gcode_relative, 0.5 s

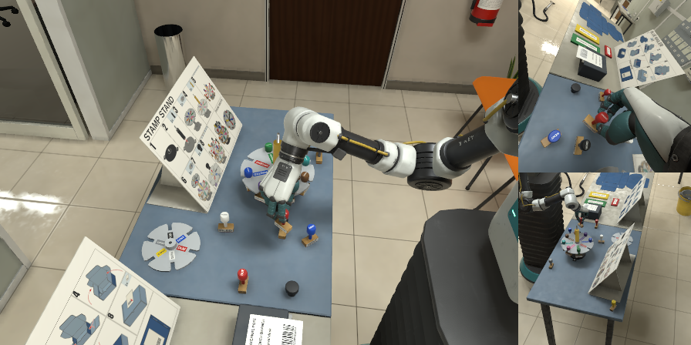R 409 -246 145, 0 0 -100, 40 92 0, 12, tips 16 35 123, 25 65 125, 4 59 124, -10 40 60, -21 40 54. Base. Camera 371 357 888, 11 -70 -71, -99 -14 -1

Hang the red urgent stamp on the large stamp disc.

G91 G1 X99.4 Y-72.3 Z20.5 A0.1 B0.1 C-26.6 S0.2
M100 (thumb) -2.5 -8.2 4.7
M100 (index) -0.4 1.9 0.2
M100 (middle) 0.8 4.4 1.9
M100 (ring) -0.8 1.7 -2.1
M100 (little) -0.3 1.2 -2.0
